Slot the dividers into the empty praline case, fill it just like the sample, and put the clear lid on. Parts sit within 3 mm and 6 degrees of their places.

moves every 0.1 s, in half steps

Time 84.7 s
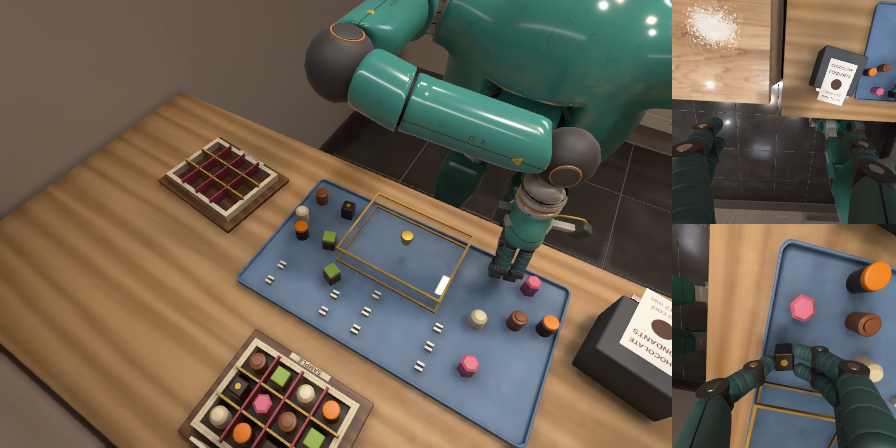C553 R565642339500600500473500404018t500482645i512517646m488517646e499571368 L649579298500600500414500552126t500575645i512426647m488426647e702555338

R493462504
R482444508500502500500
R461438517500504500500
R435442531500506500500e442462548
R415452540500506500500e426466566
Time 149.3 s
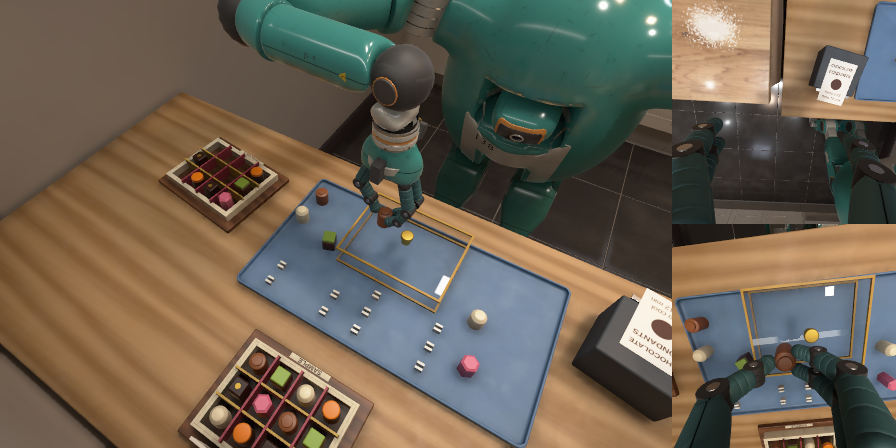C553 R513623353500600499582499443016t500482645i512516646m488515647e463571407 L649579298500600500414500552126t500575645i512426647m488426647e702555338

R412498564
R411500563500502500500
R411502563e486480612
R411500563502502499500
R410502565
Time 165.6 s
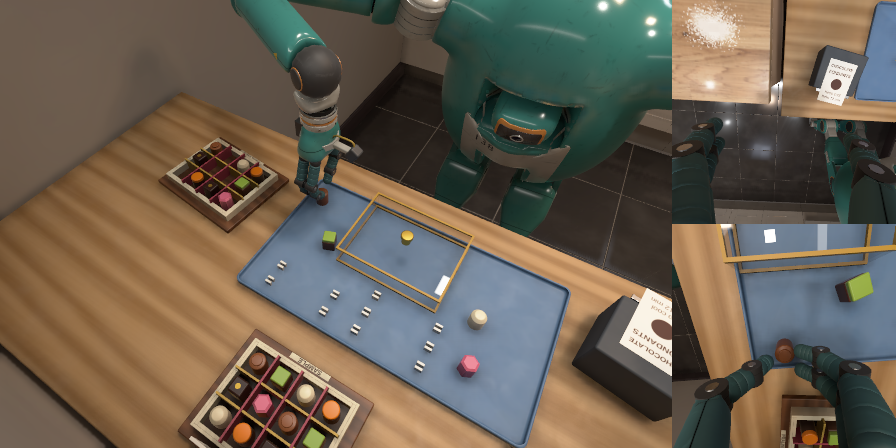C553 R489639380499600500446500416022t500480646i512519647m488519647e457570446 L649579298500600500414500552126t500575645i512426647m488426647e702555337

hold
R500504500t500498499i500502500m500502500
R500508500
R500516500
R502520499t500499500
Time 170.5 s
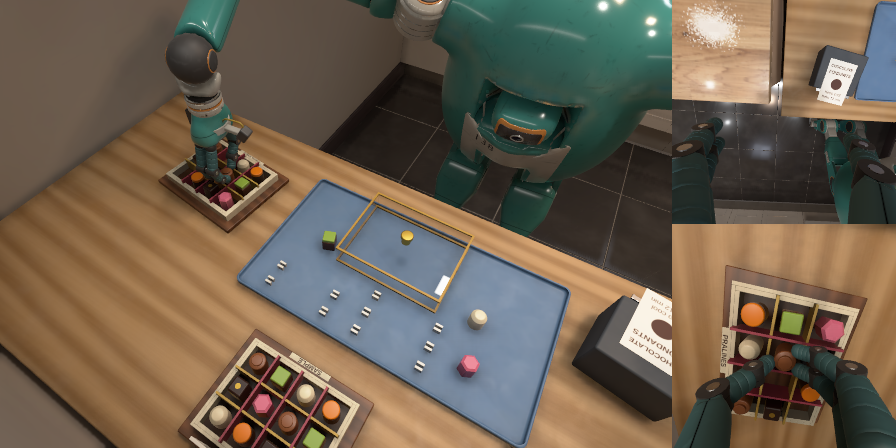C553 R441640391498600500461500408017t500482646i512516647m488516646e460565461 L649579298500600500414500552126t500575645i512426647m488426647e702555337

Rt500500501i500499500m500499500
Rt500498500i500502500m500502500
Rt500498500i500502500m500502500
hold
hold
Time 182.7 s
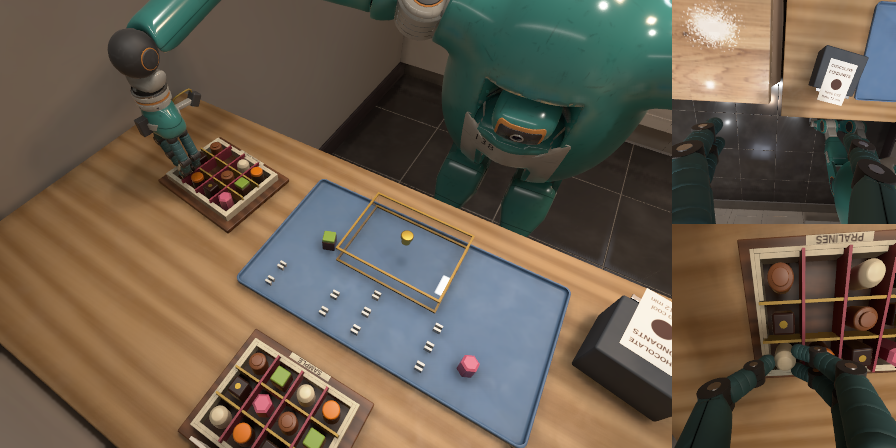C553 R418640396499600500579500439017t500482646i512516647m488515647e459570457 L649579298500600500414500552126t500575645i512426647m488426647e702555338

hold
Rt500503499m500498499
Rt500501500i500499500m500499500
Rt500499500i500501500m500501500
Rt500498500i500502500m500502500
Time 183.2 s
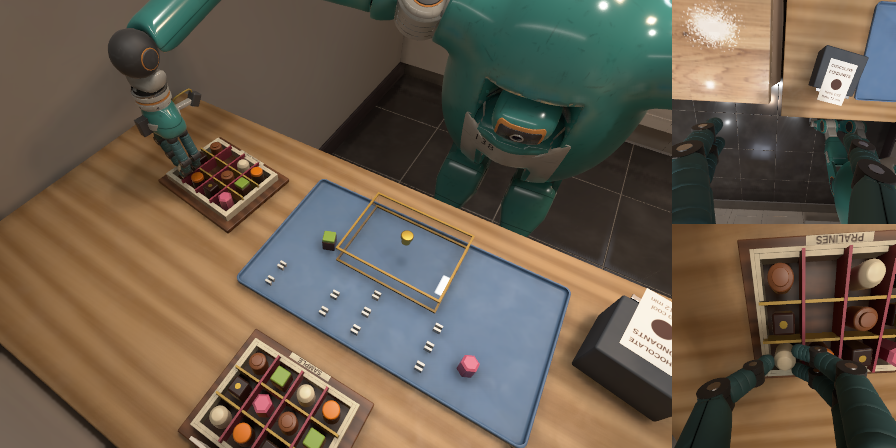C553 R418640396499600500579500439018t500481646i512516647m488516647e459570457 L649579298500600500414500552126t500575645i512426647m488426647e702555338

Rt500498500i500503500m500503500
Rm500502500
hold
hold
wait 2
R500488500
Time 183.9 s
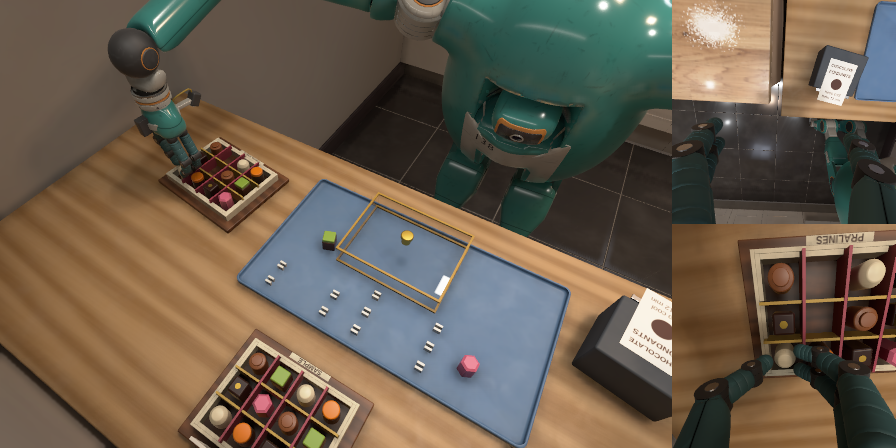C553 R418640396499600500579500439022t500479646i512518647m488518647e459570457 L649579298500600500414500552126t500575645i512426647m488426647e702555338

R504474495
R523470480m500501500
R546476463
R567482447t500501499
R579488436e495498475
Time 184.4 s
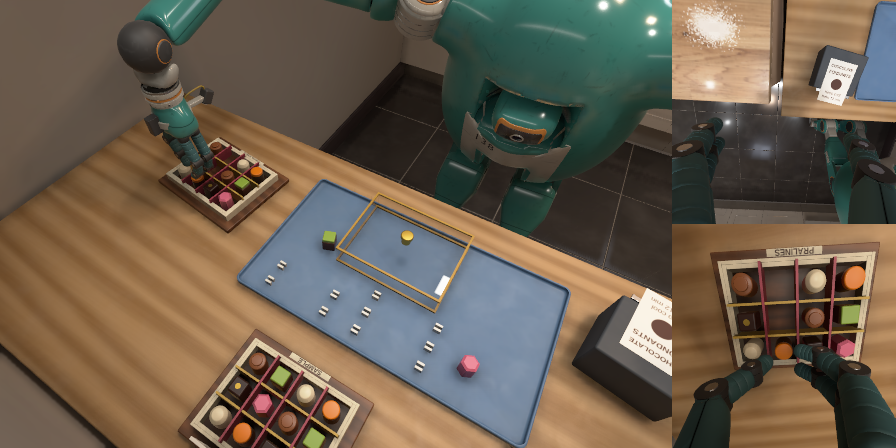C553 R429634387499600500579501439022t500480646i512519647m488519647e459569456 L649579298500600500414500552126t500575645i512426647m488426647e702555338

R586492432
R588492431
R586496432
R585496430499498498500
R586498432
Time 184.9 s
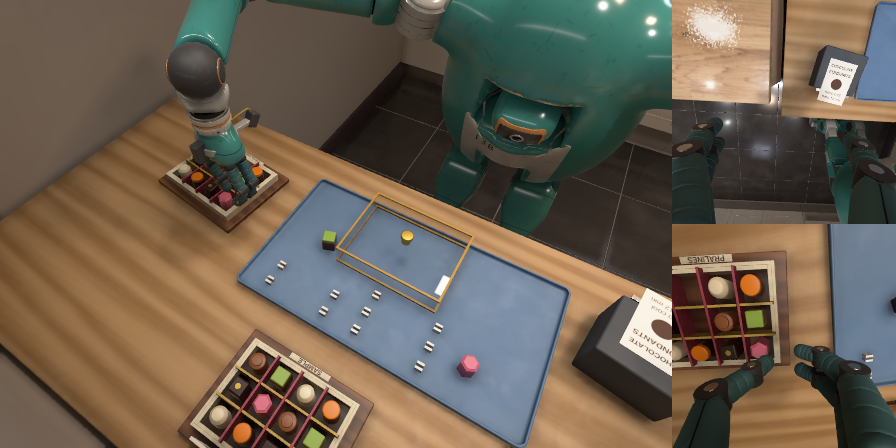C553 R452632369499600499579500439022t500480645i512519647m488519647e457571444 L649579298500600500414500552126t500575645i512426647m488426647e702555338

R586498432
R588498431e500516425
R588500431500500500500e505510422
R586500432
R586500432
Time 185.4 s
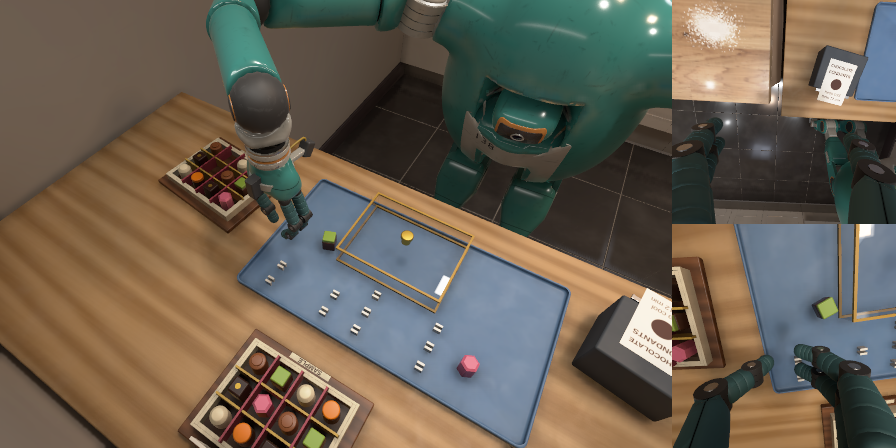C553 R473632352499600499579500439022t500480645i512519647m488519647e457576425 L649579298500600500414500552126t500575645i512426647m488426647e702555338

R586502432
R586502432
R586502432
R587502434e539506413
R586502432e546502413
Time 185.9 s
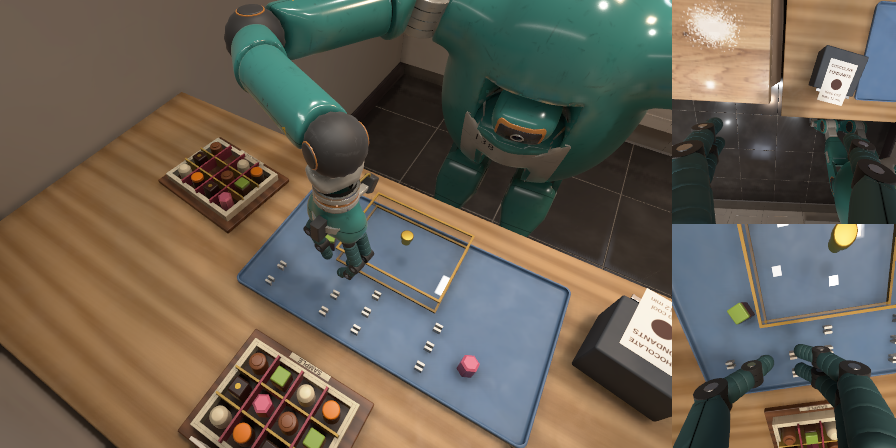C553 R499633332499600500579500439022t500480645i512519647m488519647e465579401 L649579298500600500414500552126t500575645i512426647m488426647e702555338

R586504432e553506414
R586504432500498500500e559506417
R587508434e566506420
R586506432e572504424
R586506432e576502431
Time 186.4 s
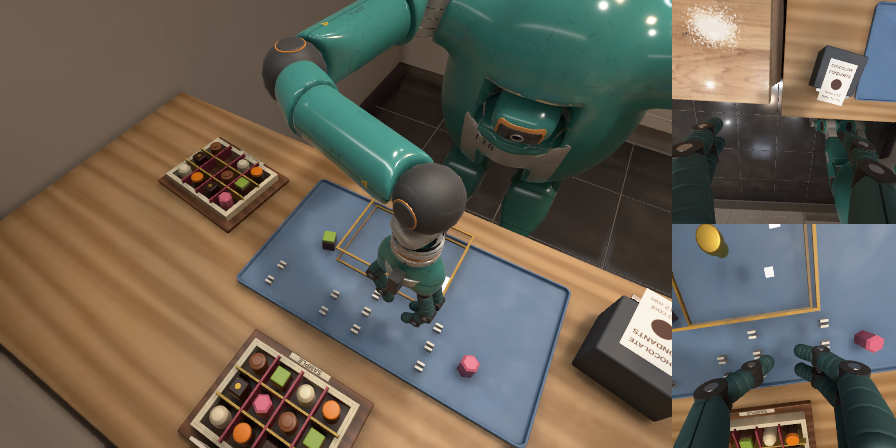C553 R520634316500600500580501440022t500480645i512519647m488519647e482581379 L649579298500600500414500552126t500575645i512426647m488426647e702555338

R585510435
R585510435
R576512440
R565512448
R546516463
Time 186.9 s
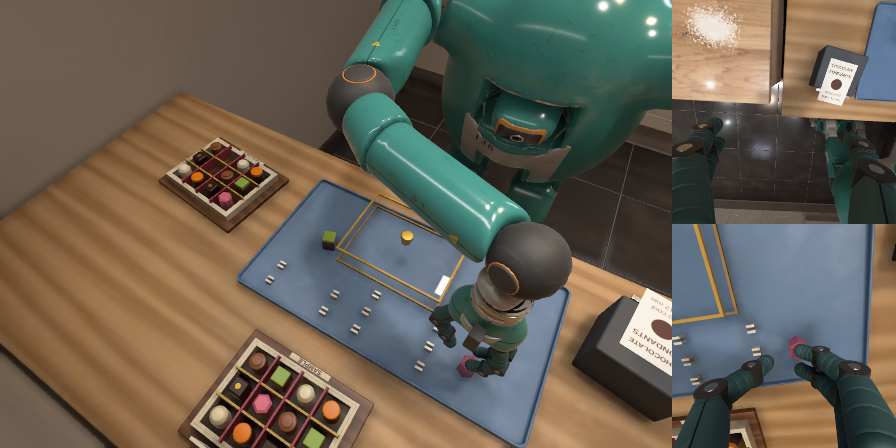C553 R542637298500600500580500440022t500480645i512519647m488519647e505582364 L649579298500600500414500552126t500575645i512426647m488426647e702555337

R529514477
R511510492
hold
R500500500
hold
R500500500
Rt500498500i500502500m500502499
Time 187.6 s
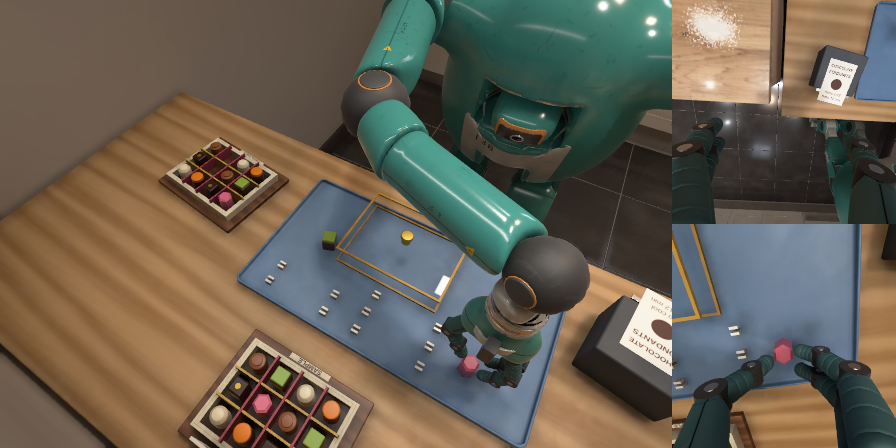C553 R545639296500600500580500440022t500480645i512519647m488519647e510583362 L649579298500600500414500552126t500575645i512426647m488426647e702555338

R498504501
R498508501500498500500t500498500m500502500
R498514501
R498518501
R500516500
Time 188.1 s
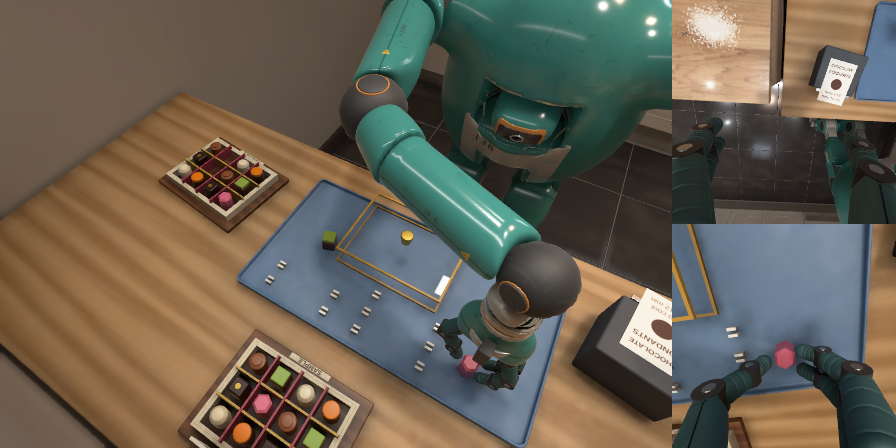C553 R544642297500600500580500440026t500478645i512521647m488521647e510585362 L649579298500600500414500552126t500575645i512426647m488426647e702555338

R500512500
R500506500
hold
hold
Rt500505500i500495500m500494500
hold
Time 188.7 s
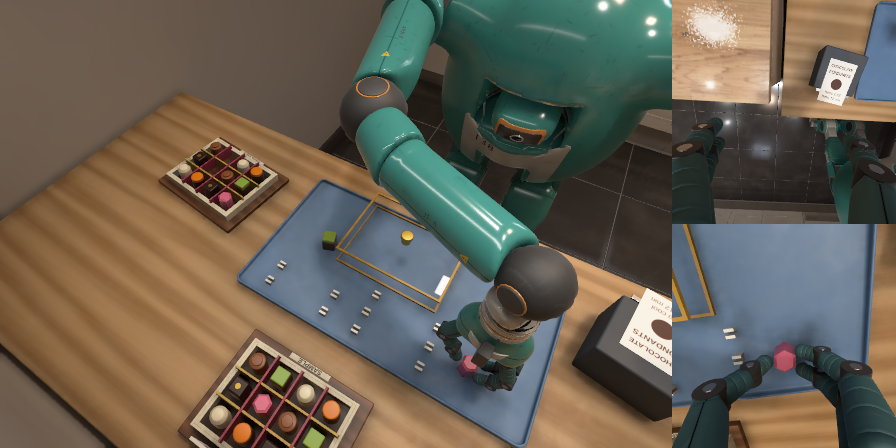C553 R544643297500600500580500440022t500480645i512519647m488519647e510586362 L649579298500600500414500552126t500575645i512426647m488426647e702555338

Rt500505500i500495500m500494500
Rt500499500i500499500m500494500
Rt500503499i500497499m500498499
Rt500506498i500495498m500496498
Rt500508497i500495498
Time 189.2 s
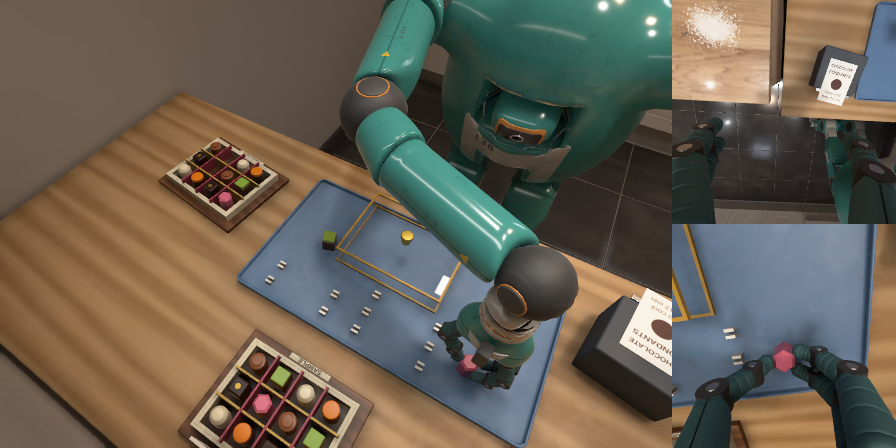C553 R544643297500600500580500440018t500482646i512517647m488515647e510586362 L649579298500600500414500552126t500575645i512426647m488426647e702555338

hold
R500494500i500495499m500496499
R500482500i500494498
R490470510500496500500e480478509
R469464526500492500500t500506498
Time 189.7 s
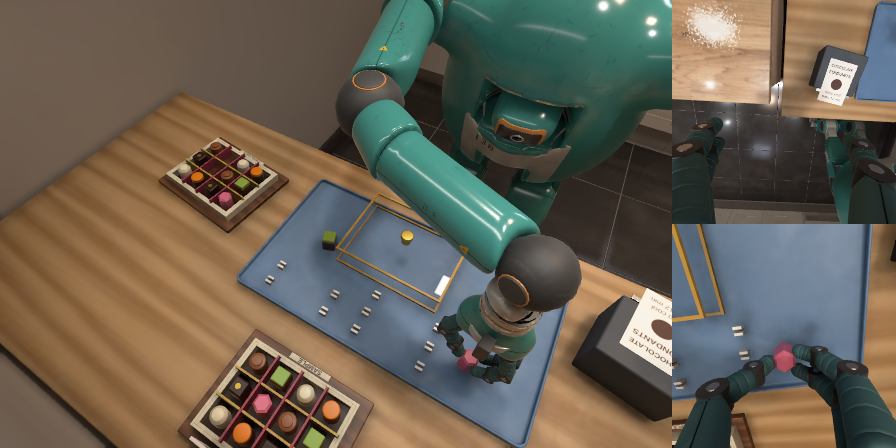C553 R544640297500600500581500441017t500483645i512517647m488515647e508583363 L649579298500600500414500552126t500575645i512426647m488426647e702555338

R447464545500488500500
R431470561500482500500t500507498m500495498
R422476570500478500500i500493498
R420482574502478499500t500508498e410490565
R418484575502478499500t500508497i500492497m500494498
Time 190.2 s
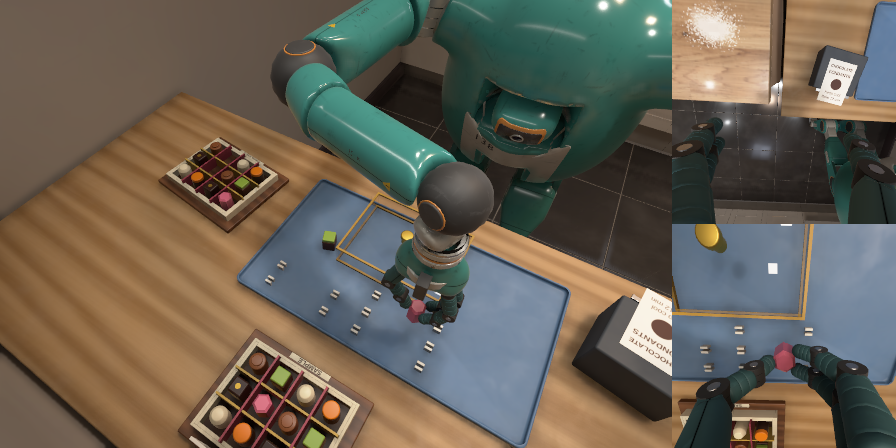C553 R526632313500600499590500455016t500483645i512517647m488515646e486580376 L649579298500600500414500552126t500575645i512426647m488426647e702555338

R418488575502478499500
R418490575502478499500
R417490573500478500500
R417490573501478502500e442486589
R418492575503480501500
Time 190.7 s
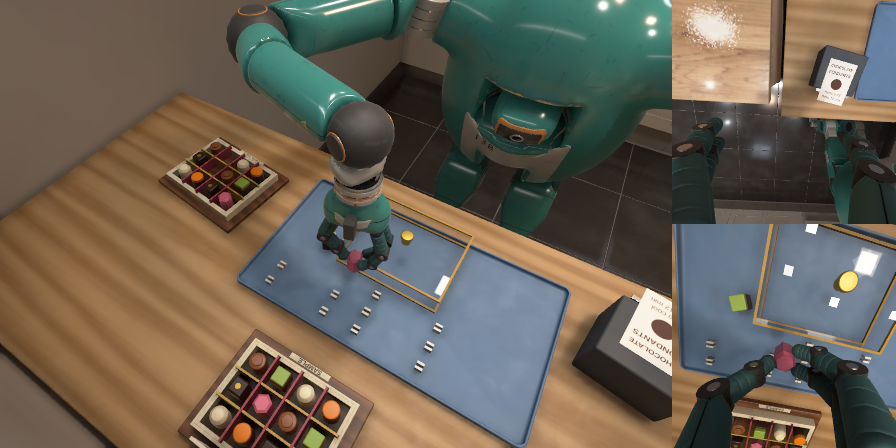C553 R501629336500600499597500477016t500483645i512517646m488515646e467578398 L649579298500600500414500552126t500575645i512426647m488426647e702555338

R418494575502480499500
R417494573500478500500
R417494573500478500500
R418496575503478501500
R418496575503478501500e485476597
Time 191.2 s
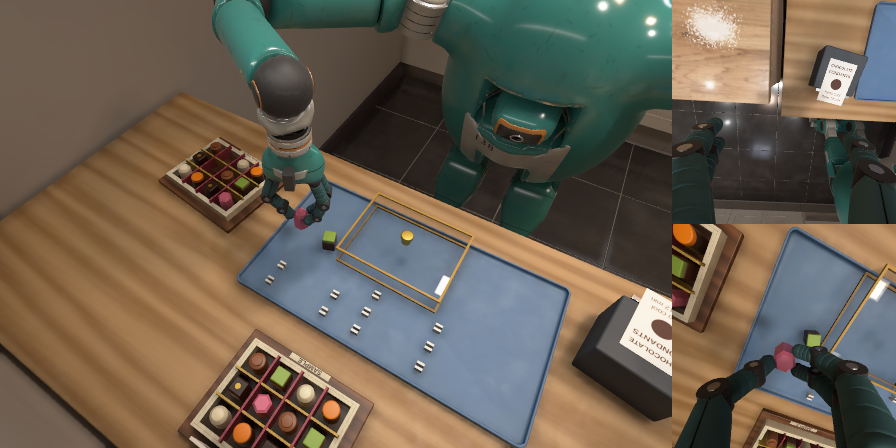C553 R479628356500600500600500497016t500483645i512517646m488515646e457575424 L649579298500600500414500552126t500575645i512426647m488426647e702555338

R418498575500478500500
R418498575500478500500
R418502575500478500500
R417500573501478502500
R418502575501478502500
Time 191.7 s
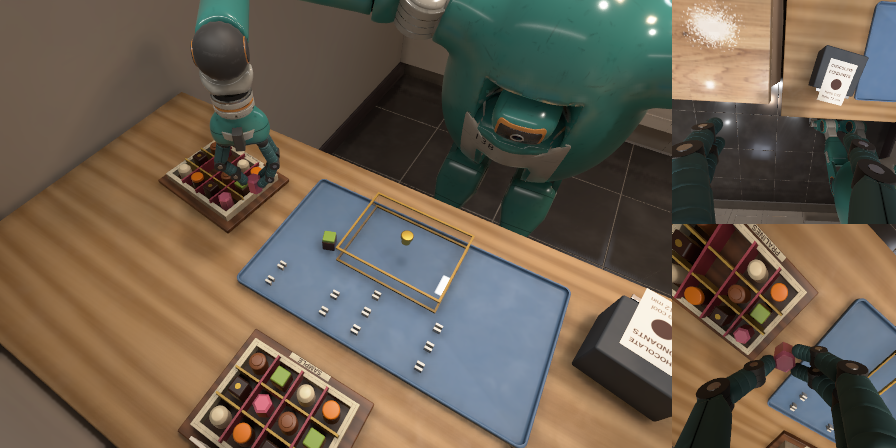C553 R457627376500600500599500517016t500483645i512517646m488515646e457569448 L649579298500600500414500552126t500575645i512426647m488426647e702555338

R418506575500478500500
R416508576500478500500
R422512570501478502500
R432516563501480502500
R447518549500486500500
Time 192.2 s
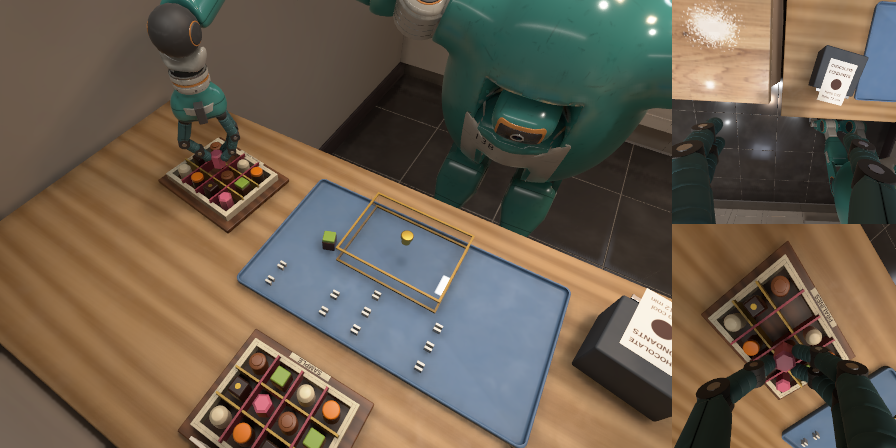C553 R437630394500600500594500535016t500483645i512517646m488515646e462563463 L649579298500600500414500552126t500575645i512426647m488426647e702555338

R465520533500492500500
R483516514
R493508504501498502500
hold
hold
hold
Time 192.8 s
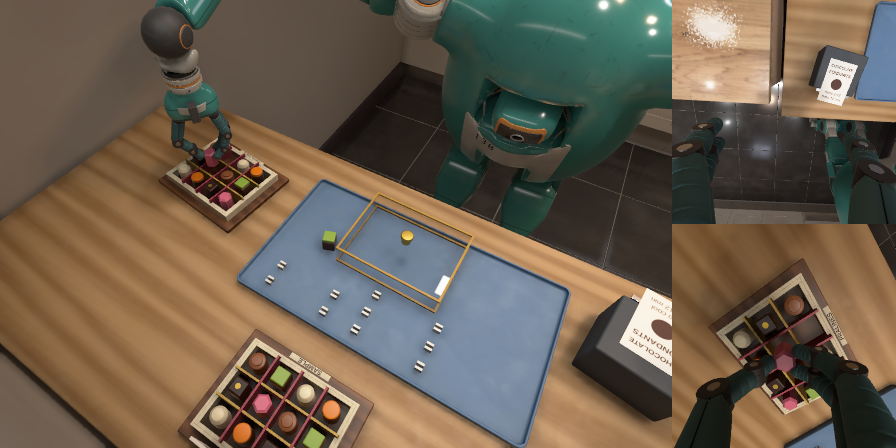C553 R433633397499600500593501538016t500483645i512517646m488515646e462563464 L649579298500600500414500552126t500575645i512426647m488426647e702555338

R502504499500502500500t500506498i500494498m500496499
R500510500499504498500t500505498i500495498m500497499
R500522500499504498500t500504499i500496499m500498499
R499530498500504500500
R499528498t500504499i500496499m500498499
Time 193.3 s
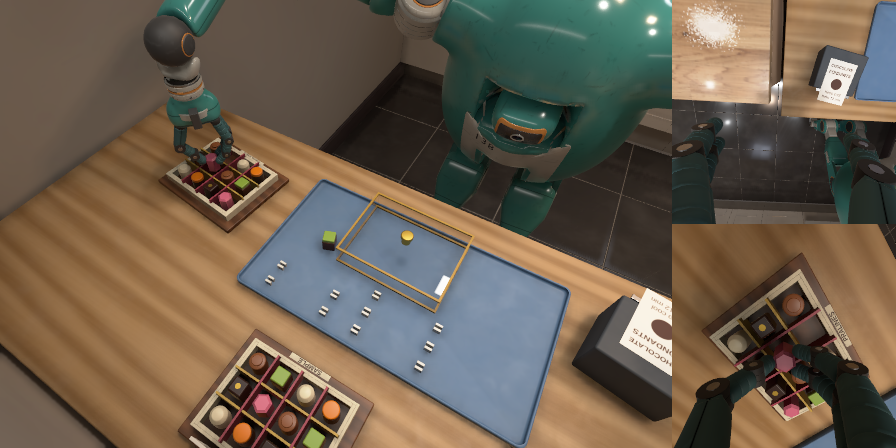C553 R433637397500600500594500535017t500482645i512517647m488515646e462564464 L649579298500600500414500552126t500575645i512426647m488426647e702555338

R500518500500502500500t500503499m500499500
R498508501i500497499
hold
hold
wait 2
Rt500501500i500498500m500499500
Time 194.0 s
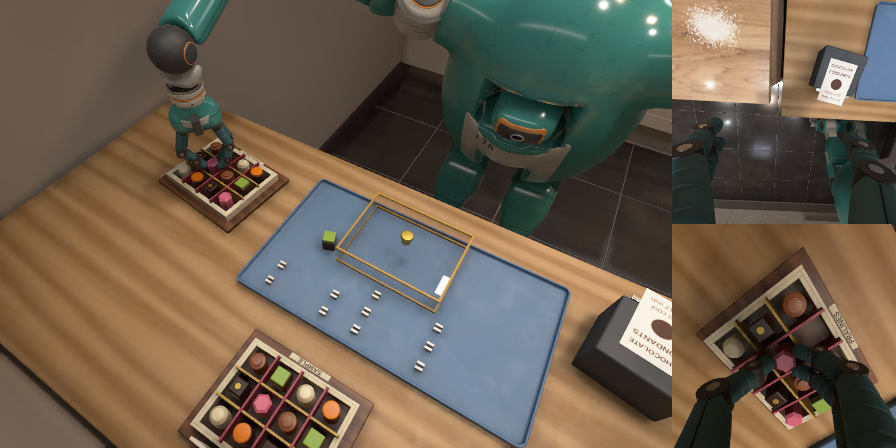C553 R433639397500600500594500534017t500482645i512517647m488516647e462564463 L649579298500600500414500552126t500575645i512426647m488426647e702555338

Rt500499500i500499500m500499500
Rt500498500i500502500m500502500
Rt500498500i500503500m500503500
hold
hold
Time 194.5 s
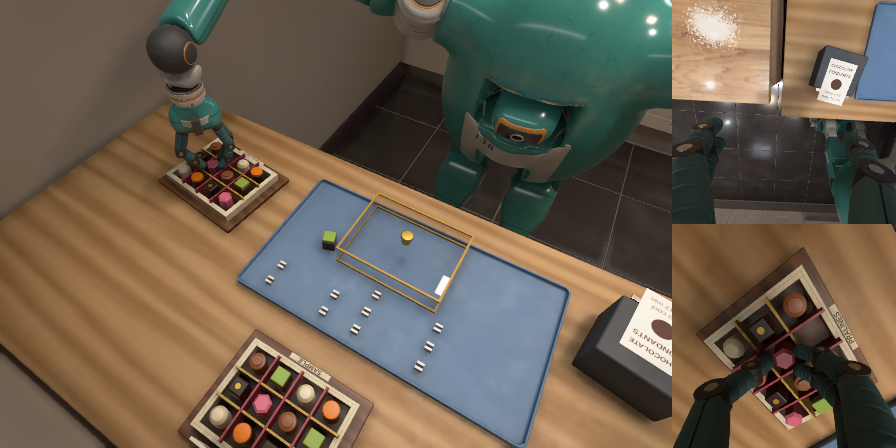C553 R433639397500600500594500534022t500480646i512519647m488518647e461564463 L649579298500600500414500552126t500575645i512426647m488426647e702555338

hold
hold
R500500500500498500500t500502499i500499499m500498499
Rt500503499i500498499m500497499
R501500502500496500500
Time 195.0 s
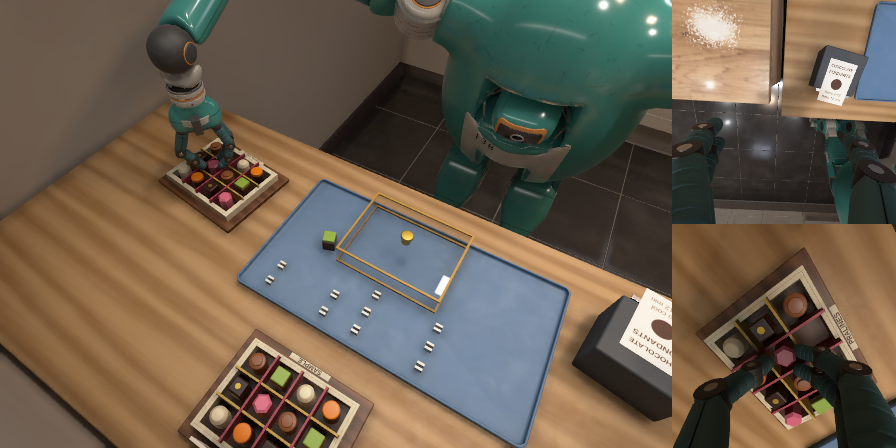C553 R433639397500600500594500535021t500480645i512519646m488518647e462564463 L649579298500600500414500552126t500575645i512426647m488426647e702555338

R501500502500494500500
R501500502500492500500t500499500i500501500m500501500
R499500503500492500500t500501500i500499500m500499500
R499500503500492500500
R498500501500494500500i500499500m500499500
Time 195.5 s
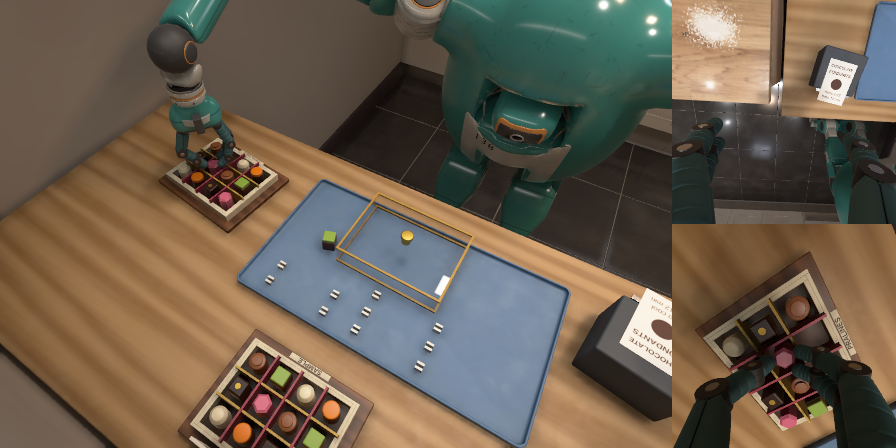C553 R433639397500600500591500541018t500482645i512518646m488516646e462564464 L649579298500600500414500552126t500575645i512426647m488426647e702555338

R500500500500496500500t500501501i500498501
Rt500501500i500500501
R500500500500498500500i500499500m500499500
Rt500501500m500500501
Rt500502500i500498500m500499500
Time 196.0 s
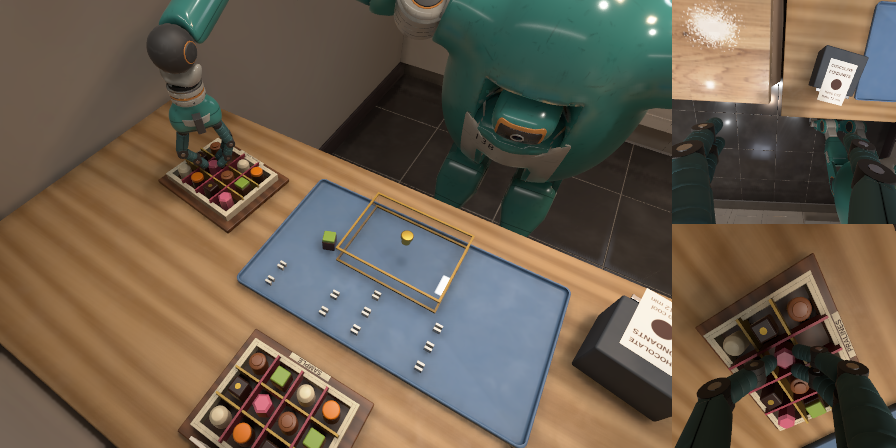C553 R433639397500600500590500543015t500484645i512517646m488515646e462564464 L649579298500600500414500552126t500575645i512426647m488426647e702555338

Ri500499500
Rt500501500
R500500500500502500500m500498500
Ri500499500
R501500497500504500500m500499500
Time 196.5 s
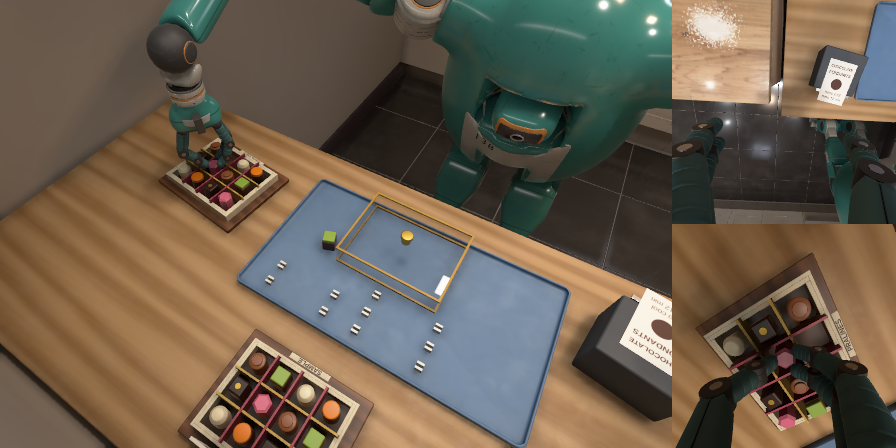C553 R433639397500600500590500543013t500485645i512516647m488514646e462564464 L649579298500600500414500552126t500575645i512426647m488426647e702555338

R500500496500506500500
R500500496500506500500
Rm500501500
R499500498500502500500
hold
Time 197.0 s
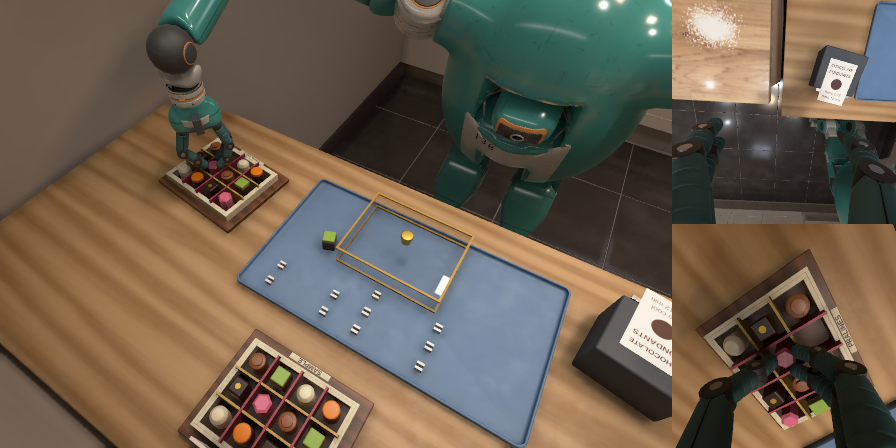C553 R433639397500600500592500539013t500485645i512516647m488514646e461564463 L649579298500600500414500552126t500575645i512426647m488426647e702555338

hold
hold
Rt500499500i500500499m500501500
Rt500497500i500501500m500502500
Rt500496500i500503500m500504500
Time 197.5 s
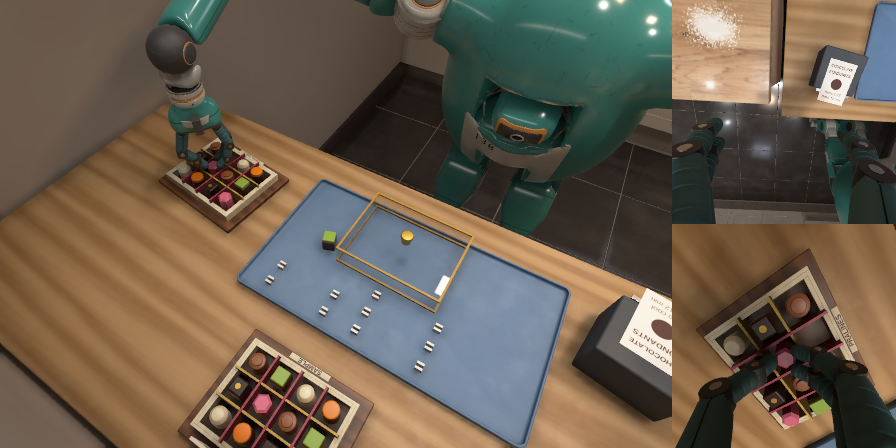C553 R433639397500600500592500539015t500484645i512516646m488515646e461564463 L649579298500600500414500552126t500575645i512426647m488426647e702555338

Rt500496500m500504500
hold
hold
Ri500501500
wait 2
R500486500
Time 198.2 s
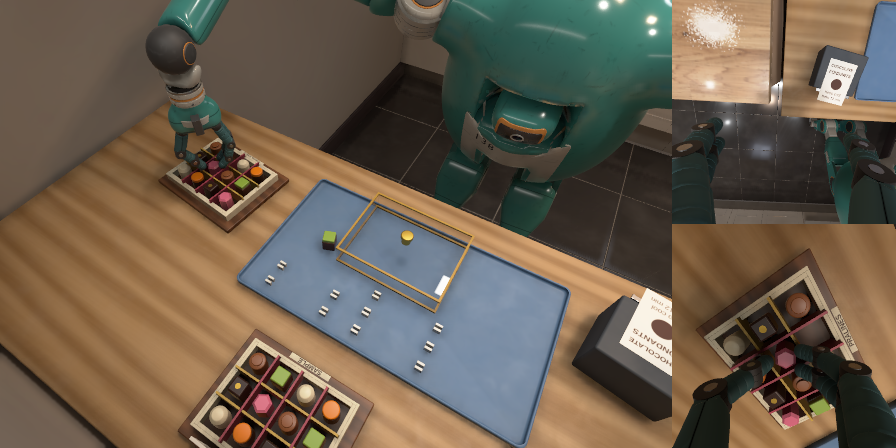C553 R433639397500600500592500539022t500480645i512519647m488519646e461565463 L649579298500600500414500552126t500575645i512426647m488426647e702555338

R504474498500498500500
R520470487500490500500
R540472473500482500500
R558478457500474500500
R570486448500468500500
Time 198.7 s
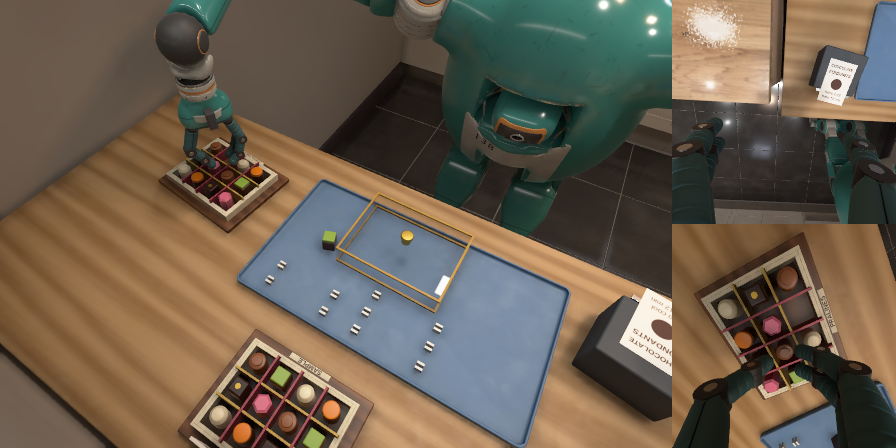C553 R443632390500600500585500553022t500480645i512519647m488519646e461564462 L649579298500600500414500552126t500575645i512426647m488426647e702555338

R577494444500464500500e488512466
R577496444500464500500
R577498444500464500500
R575500445500464500500
R575502445500464500500
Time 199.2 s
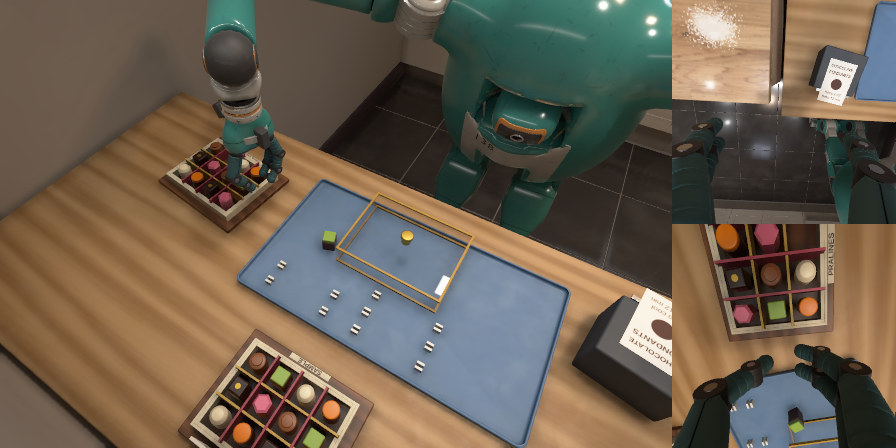C553 R463632375499600500563501578022t500480645i512519647m488519646e458569451 L649579298500600500414500552126t500575645i512426647m488426647e702555338

R578504446500466500500
R578506446500466500500e492524431
R575508445502464499500e496518427
R575510445500464500500e501524422
R574514448500466500500e504526425
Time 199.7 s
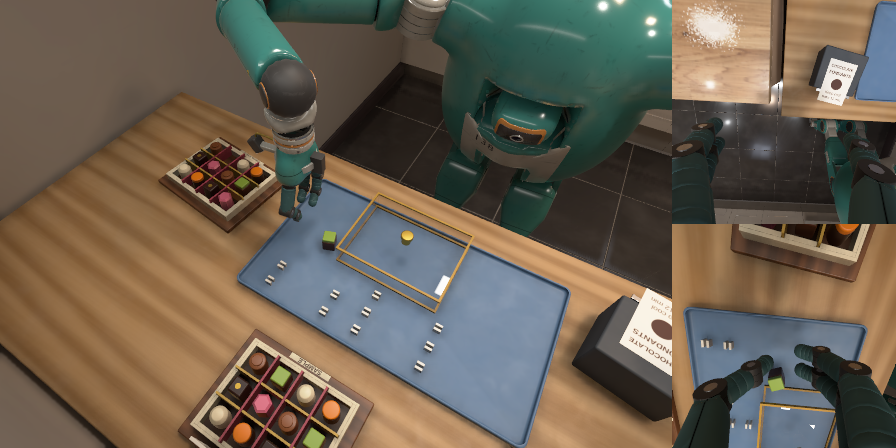C553 R483634361499600500535500594022t500480645i512519647m488519646e456575432 L649580298501600501414500552126t500575645i512426647m488426647e702555338

R568516453500470500500
R555514458500474500500
R537520473500482500500
R521518484499490498500
R509512495499496498500
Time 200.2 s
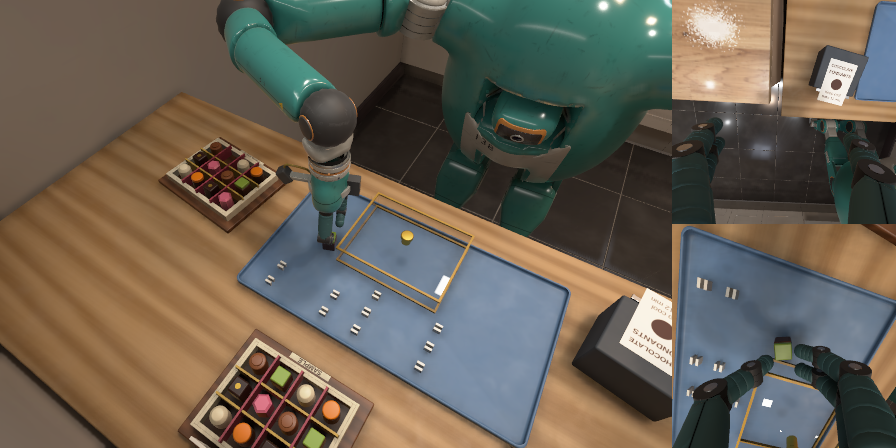C553 R494638353500600500518500598022t500480645i512519647m488519646e458581418 L649579298500600500414500552126t500575645i512426647m488426647e702555338

hold
hold
hold
R497504499t500497500i500503500m500503500
R494506501
R494512501499502498500
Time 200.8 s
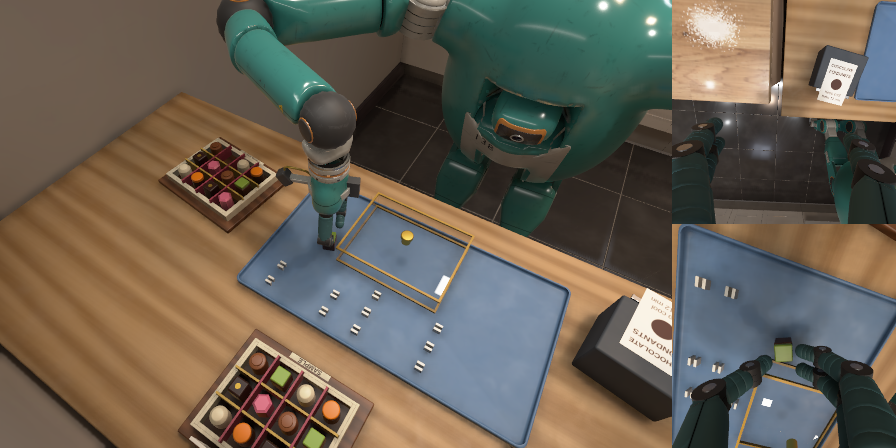C553 R494639353500600500517500598026t500478645i512521647m488521647e458581418 L649579298500600500414500552126t500575645i512426647m488426647e702555338

R496518500
R497516499
R498512501
hold
hold
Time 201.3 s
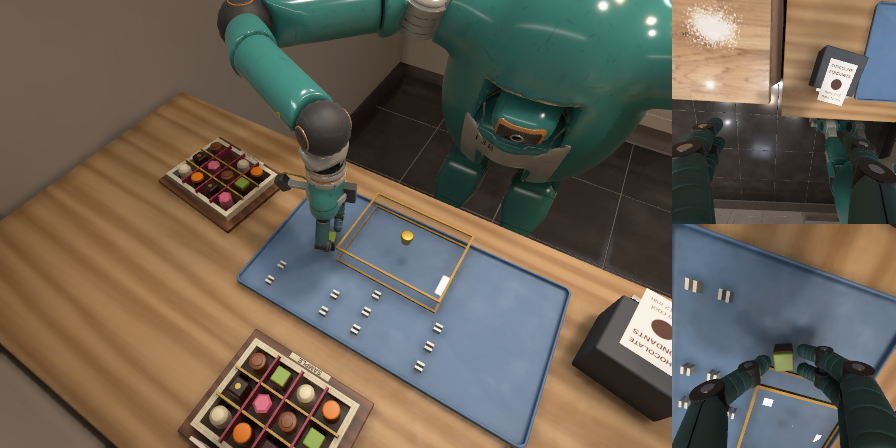C553 R493643353500600499518500598028t500477645i512522647m488522647e458583419 L649579298500600500414500552126t500575645i512426647m488426647e702555338

hold
Rt500505500i500495500m500495500
hold
Rt500505500i500495500m500495500
Rt500505500i500495500m500495500
Rt500501500i500499500m500499500
Rt500504499i500497499m500497499
Rt500507497i500495498m500495498
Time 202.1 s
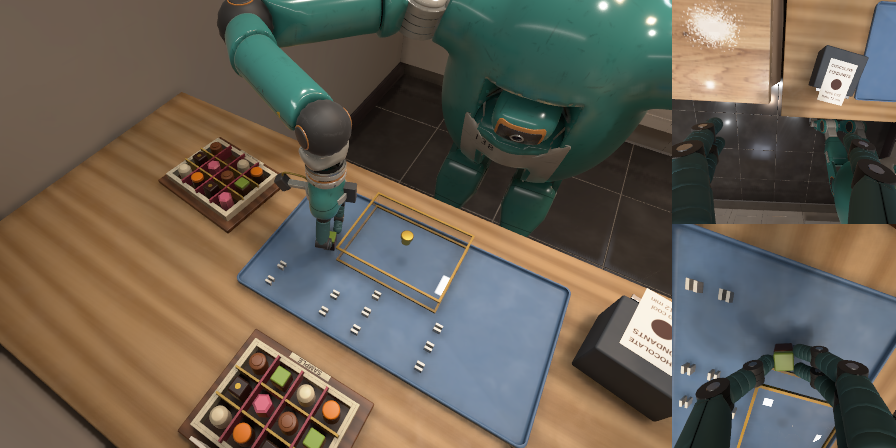C553 R493642353500600499518501598020t500481646i512518647m488518647e458583419 L649579298500600500414500552126t500575645i512426647m488426647e702555338

Rt500509496i500493497m500493497
R500494500
R502482499t500509497i500493498m500493498
R496472505500506500500
R485470515502516499500
